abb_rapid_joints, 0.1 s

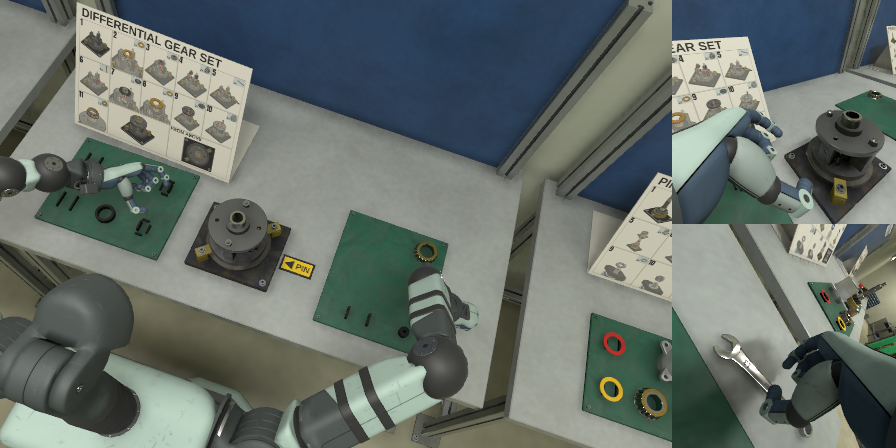R joints 130 45 13 91 57 9 21, 481 -522 891, 0 -1 -100, 28 -96 1, 14, tips 14 21 90, 14 58 91, 5 37 62, -8 34 55. L joints 132 75 52 123 28 -13 -26, 455 165 1044, -13 -73 -67, -98 18 0, 39, tips 12 -4 97, 13 -75 98, 6 -36 62, -8 -34 55. Torso joints 715. Base. Camera 33 -221 2039, 45 2 -89, 31 -94 13
T_ROB_R: MoveAbsJ [129.8,44.8,13.5,91.3,56.9,9.0,20.6], vmax, fine, tool0;
T_ROB_R: g_MoveTo 14.1;
T_ROB_R: Set_thumb [13.8,20.6,90.4];
T_ROB_R: Set_index [14.3,57.9,91.3];
T_ROB_R: Set_middle [5.2,36.8,61.9];
T_ROB_R: Set_ring [-8.4,34.2,55.2];
T_ROB_L: MoveAbsJ [131.8,75.4,51.7,123.3,27.7,-13.4,-25.6], vmax, fine, tool0;
T_ROB_L: g_MoveTo 38.8;
T_ROB_L: Set_thumb [12.3,-4.0,96.7];
T_ROB_L: Set_index [12.6,-74.9,97.7];
T_ROB_L: Set_middle [5.5,-36.1,62.1];
T_ROB_L: Set_ring [-8.3,-33.9,55.2];
Set_torso [714.7];
Set_base [0.0,0.0,0.0];

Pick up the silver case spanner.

T_ROB_R: MoveAbsJ [127.6,45.0,13.7,90.3,55.7,9.1,21.1], vmax, fine, tool0;
T_ROB_R: g_MoveTo 14.2;
T_ROB_R: Set_index [14.2,57.7,91.4];
T_ROB_R: Set_middle [5.2,36.8,62.0];
T_ROB_R: Set_ring [-8.4,34.2,55.1];
T_ROB_L: g_MoveTo 39.2;
T_ROB_L: Set_thumb [13.1,-3.8,97.5];
T_ROB_L: Set_index [12.7,-74.5,97.6];
T_ROB_L: Set_middle [5.6,-36.1,62.2];
T_ROB_L: Set_ring [-8.3,-33.7,55.2];
